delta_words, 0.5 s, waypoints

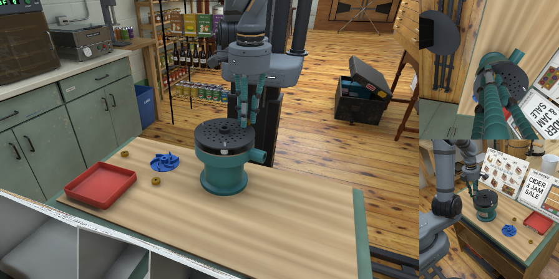R 93 319 620, 1 100 0, 63 0 -78, 24. Base. Camera 1334, -1 52 85, 100 2 0

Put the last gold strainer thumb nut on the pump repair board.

R up 2 ccw 30 close 9 B500500500
